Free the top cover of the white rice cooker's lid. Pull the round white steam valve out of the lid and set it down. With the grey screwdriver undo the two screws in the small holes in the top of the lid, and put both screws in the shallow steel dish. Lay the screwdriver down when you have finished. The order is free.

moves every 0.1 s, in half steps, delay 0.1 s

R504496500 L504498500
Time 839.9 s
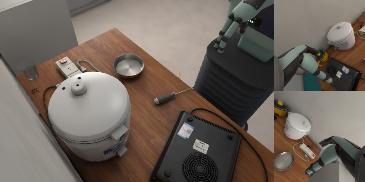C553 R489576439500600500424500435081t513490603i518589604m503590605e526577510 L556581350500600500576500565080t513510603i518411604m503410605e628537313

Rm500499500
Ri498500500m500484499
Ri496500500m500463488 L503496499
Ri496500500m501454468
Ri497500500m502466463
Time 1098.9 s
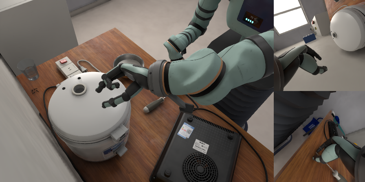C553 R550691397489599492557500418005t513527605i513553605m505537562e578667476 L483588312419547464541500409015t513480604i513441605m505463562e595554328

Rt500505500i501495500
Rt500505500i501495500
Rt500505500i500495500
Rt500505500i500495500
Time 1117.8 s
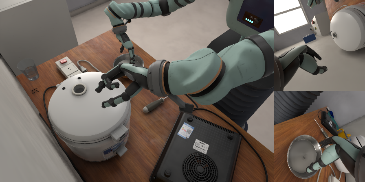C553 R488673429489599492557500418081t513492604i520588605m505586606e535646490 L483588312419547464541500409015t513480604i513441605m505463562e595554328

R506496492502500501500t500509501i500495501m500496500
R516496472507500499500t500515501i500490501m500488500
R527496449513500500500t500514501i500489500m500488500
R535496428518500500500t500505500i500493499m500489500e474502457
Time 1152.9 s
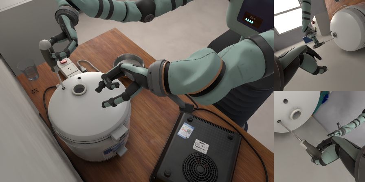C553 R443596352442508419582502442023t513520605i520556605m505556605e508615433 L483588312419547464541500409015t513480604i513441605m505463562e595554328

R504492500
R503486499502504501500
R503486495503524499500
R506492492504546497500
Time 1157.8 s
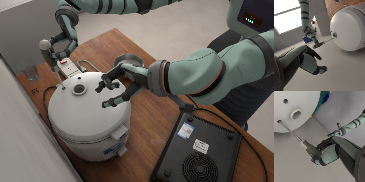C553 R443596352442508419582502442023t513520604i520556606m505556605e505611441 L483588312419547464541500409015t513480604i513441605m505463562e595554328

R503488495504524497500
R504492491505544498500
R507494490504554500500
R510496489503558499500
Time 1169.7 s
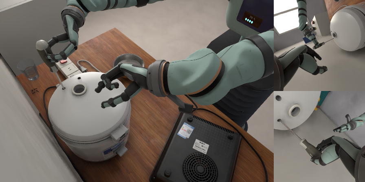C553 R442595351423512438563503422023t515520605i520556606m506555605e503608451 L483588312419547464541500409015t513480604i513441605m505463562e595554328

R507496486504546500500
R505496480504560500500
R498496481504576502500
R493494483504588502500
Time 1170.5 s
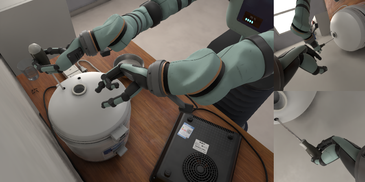C553 R438596347407513535466510407023t513520605i520556605m505556605e514609416 L483588312419547464541500409015t513480604i513441605m505463562e595554328

R508494497504520502500
R505500503
R502504505
R503504504
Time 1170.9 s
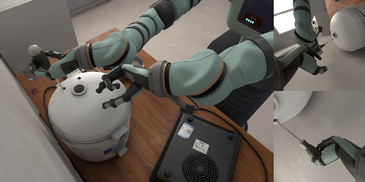C553 R439596346417510555446512417023t513520605i520556606m505556605e521601404 L483588312419547464541500409015t513480604i513441605m505463562e596554328

hold
hold
hold
R503498504
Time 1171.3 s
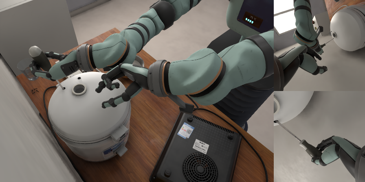C553 R439597346417510555446512417023t513520604i520556606m505556605e521601404 L483588312419547464541500409015t513480604i513441605m505463562e595554328

hold
Re511506486
Re520512481
Re520510481
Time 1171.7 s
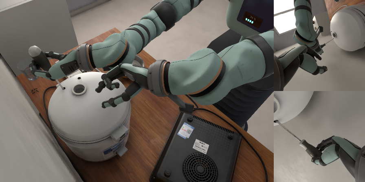C553 R439597346417511555446512417023t513520604i520556605m505556605e522602404 L483588312419547464541500409015t513480604i513441605m505463562e595554328

Re520506481
hold
R504498502500500500500e510498489
hold
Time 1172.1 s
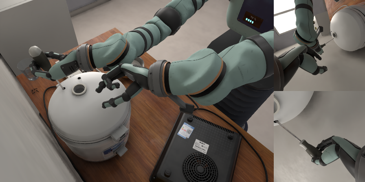C553 R439597346417511555446512417023t513520604i520556606m505556605e526605401 L483588312419547464541500409015t513480604i513441605m505463562e595554328

hold
hold
R504498506
R507498508496500503500
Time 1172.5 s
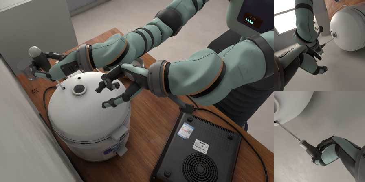C553 R439597346417511555446512417023t512520604i520556606m505556605e527605400 L483588312419547464541500409015t513480604i513441605m505463562e595554328

R509498509496492503500
R510500511496478503500
R510500516495468502500
R510500516495464502500
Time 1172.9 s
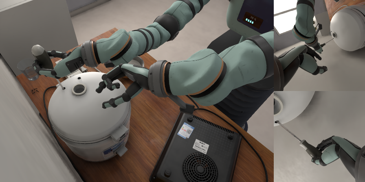C553 R440597347411511545456509411023t512520604i520556606m505556605e526613404 L483588312419547464541500409015t513480604i513441605m505463562e595554328

R508502515495464502500
R508502515495464502500
R509502513497462501500
R507502512497462501500
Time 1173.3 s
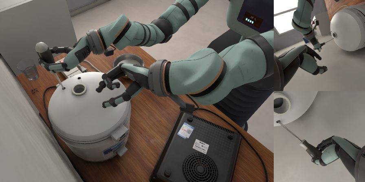C553 R442597349402511519481505402023t512520604i520556606m505556605e523625414 L483588312419547464541500409015t513480604i513441605m505463562e595554328

R506502514496462503500t505518495m500492497
R506502514496462503500
R506502512497462501500
R502502510499462502500
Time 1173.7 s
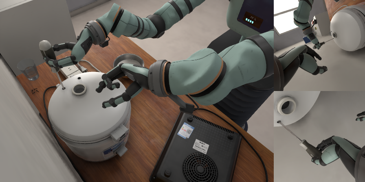C553 R443596351401509491509502400023t513520604i520556606m505556605e518629427 L483588312419547464541500409015t513480604i513441605m505463562e595554328

R498502508500462500500
R499502506501462498500
R499502506503462499500
R499502506500462500500
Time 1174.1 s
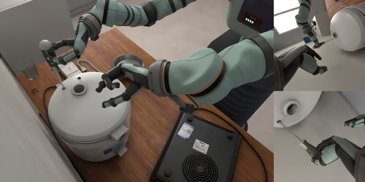C553 R444596351407508464536502407023t513520604i520556606m505556605e511625441 L483588312419547464541500409015t513480604i513441605m505463562e595554328

R498502508500462500500
R498502508501462498500
R497502505501462498500
R498500504502462501500
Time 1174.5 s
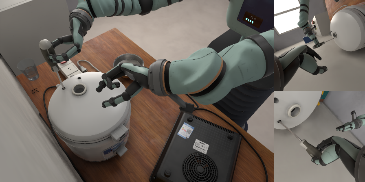C553 R443596352420509441560502420023t513520604i520556606m505556605e506617449 L483588312419547464541500409015t513480604i513441605m505463562e595554328

R499500502502460501500
R498502504500462500500
R501500503500470500500
hold
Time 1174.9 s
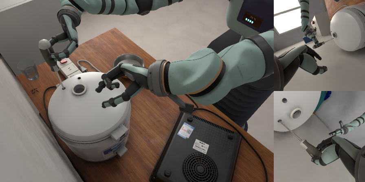C553 R443596352439508421579502439023t513520604i520556606m505556605e506613443 L483588312419547464541500409015t513480604i513441605m505463562e595554328

hold
hold
R504494500
R503488499501502498500
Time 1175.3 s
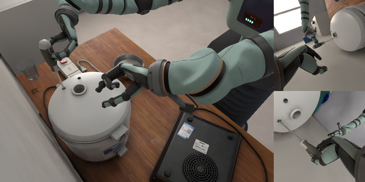C553 R443596352442508419581502442023t513520605i520556606m505556605e505611441 L483588312419547464541500409015t513480604i513441605m505463562e595554328

R503490495504522497500
R504492491505546498500
R507494490505556498500
R510496489505558498500
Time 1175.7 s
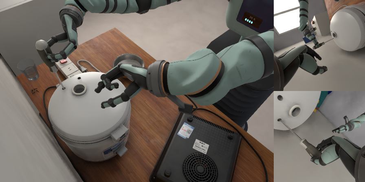C553 R442596351425512435565503424023t515520605i520556606m505555605e505613445 L482588312419547464541500409015t513480604i513441605m505463562e595554328

R510496485504558500500t501518495
R505496480504566502500
R497496479504576502500
R494496480504586502500
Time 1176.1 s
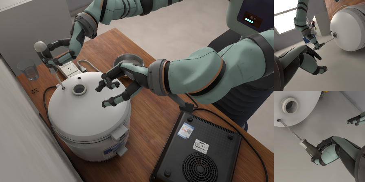C553 R441596349404514478523507403023t514520605i520556606m505555605e506614443 L483588312419547464541500409015t513480604i513441605m505463562e595554328

R494496480505592503500
R499494479505588503500
R501494480507578503500
R503494488507552503500
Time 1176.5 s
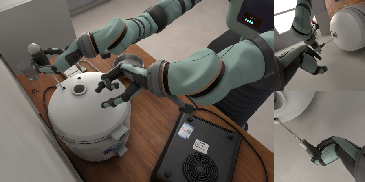C553 R438596347410513541460511409023t513520605i520556606m506556605e517613414 L483588312419547464541500409015t513480604i513441605m505463562e595554328

R508494497504522502500
R505500503
R502506505
R503506504
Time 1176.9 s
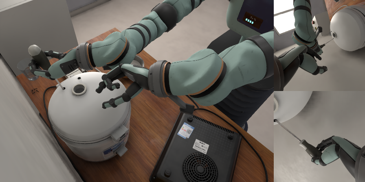C553 R439596346418511555446512417023t513520605i520556606m506556605e523602403 L483588312419547464541500409015t513480604i513441605m505463562e596554328

hold
hold
hold
hold
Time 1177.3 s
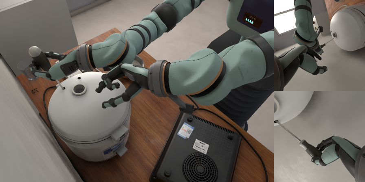C553 R439597346418511555446512417023t513520604i520556606m506556605e523603403 L483588312419547464541500409015t513480604i513441605m505463562e595554328

R505498504
R507500508498500504500
R508500511496490503500
R510500511495476502500
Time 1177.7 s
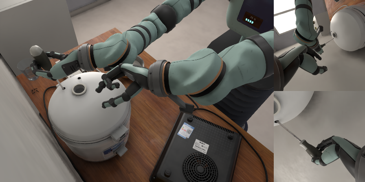C553 R439597346417510554447511416023t512520604i520556606m505556605e523604403 L483588312419547464541500409015t513480604i513441605m505463562e595554328

R510500516495466502500
R509500518495464502500
R508502515495464502500
R507502512496464500500
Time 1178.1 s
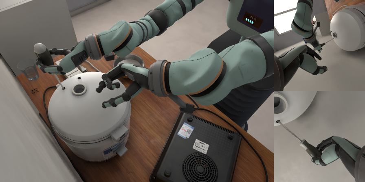C553 R441596348406511532469507405023t512520604i520556606m505556605e518616415 L483588312419547464541500409015t513480604i513441605m505463562e595554328

R507502512497464501500
R506502514496462503500
R506502514496462503500
R506502514496462503500
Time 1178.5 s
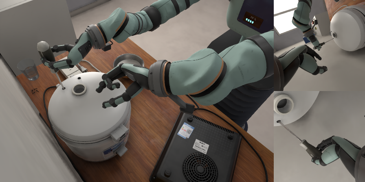C553 R443596350401510504496504400023t512520604i520556606m505556605e513622429 L483588312419547464541500409015t513480604i513441605m505463562e595554328

R506502512497462501500
R502502510500462500500
R500502509500462500500
R499502506500462500500
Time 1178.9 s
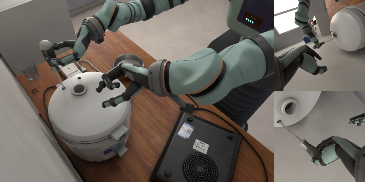C553 R444596351403508477524502403023t513520604i520556606m505556605e508620443 L483588312419547464541500409015t513480604i513441605m505463562e595554328

R499502506503462499500
R499502506503462499500
R497502510501462498500t505518495
R495500511501464498500
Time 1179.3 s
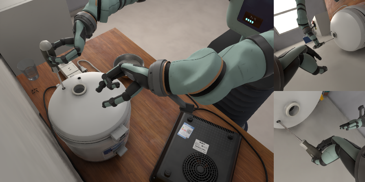C553 R444596351413508451550503413023t512520604i520556606m505556605e503606455 L483588312419547464541500409015t513480604i513441605m505463562e595554328

R497500507501464498500
R501502503500460500500
R501500503500460500500
R498500504500462500500
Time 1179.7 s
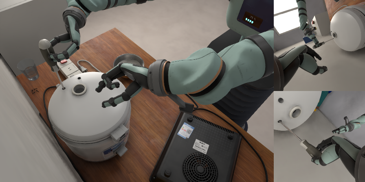C553 R443596352430509429571502430023t513520604i520556606m505556605e503607453 L483588312419547464541500409015t513480604i513441605m505463562e595554328

R501500503499472502500
hold
hold
R504498500
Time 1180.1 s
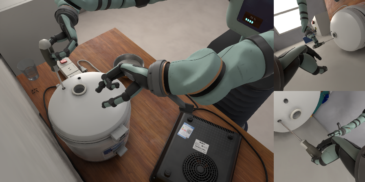C553 R443596352442508419581502442023t513520604i520556606m505556605e503606446 L483588312419547464541500409015t513480604i513441605m505463562e595554328

R504492500
R503488499501502498500
R503488495504524497500
R504490491505544498500
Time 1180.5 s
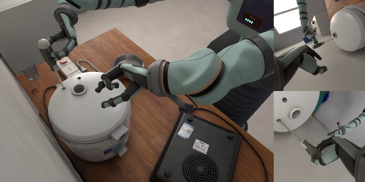C553 R442595352439510421579502439023t515520605i520556606m505556605e503606446 L482588312419547464541500409015t513480604i513441605m505463562e595554328

R508492493503544499500t501518495
R510494494503538499500
R506496492503534499500
R506496492503532499500
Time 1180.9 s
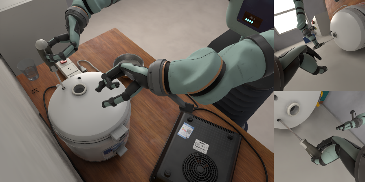C553 R442595351418513445556504417023t515520605i520556606m505555605e502601455 L483588312419547464541500409015t513480604i513441605m505463562e596554328

R508496488503530499500e501510479
R507496486504544500500e511568441
R499496484504570500500e525584397
R491494482504588502500e538560363
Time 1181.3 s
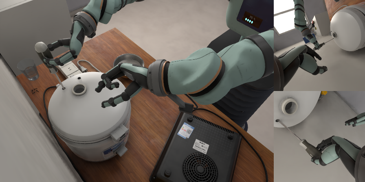C553 R441595349405515473528507404023t514520605i520556606m505556605e502603450 L483588312419547464541500409015t513480604i513441605m505463562e595554328

R492496480505594503500e549520344
R496498480507592503500e560482340
R501498480507580503500e568444351
R504498487507558503500
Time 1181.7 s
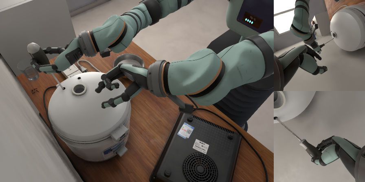C553 R438595347409513538463510408023t513520605i520556606m506556605e512608420 L483588312419547464541500409015t513480604i513441605m505463562e595554328

R506496496504528502500
R505502503
R502508505501502498500
R502508505
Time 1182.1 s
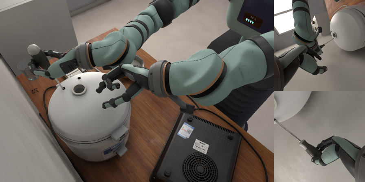C553 R439595346417511555446512417023t513520604i520556606m506556605e520599405 L483588312419547464541500409015t513480604i513441605m505463562e596554328

R504504502
hold
hold
hold
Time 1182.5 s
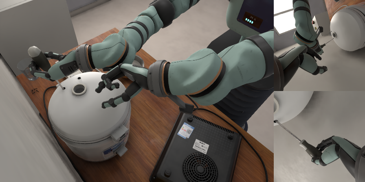C553 R439597346418511556445512417023t513520604i520556606m506556605e521599405 L483588312419547464541500409015t513480604i513441605m505463562e595554328

hold
Re510506489
Re517514484
Re519512483
Re519508483
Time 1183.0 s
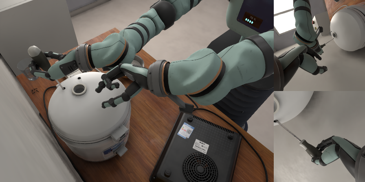C553 R438597346418511556446513417023t513520604i520556606m506556605e522601403 L483588312419547464541500409015t513480604i513441605m505463562e595554328

hold
hold
hold
hold
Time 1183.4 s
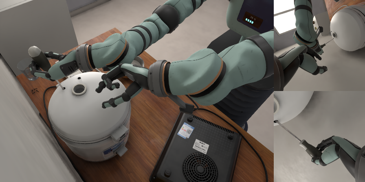C553 R439597346418511556446513417023t513520604i520556606m506556605e524603402 L483588312419547464541500409015t513480604i513441605m505463562e595554328

R505498507499500502500
R509498509496494503500
R512500512495482502500
R511500514495470502500
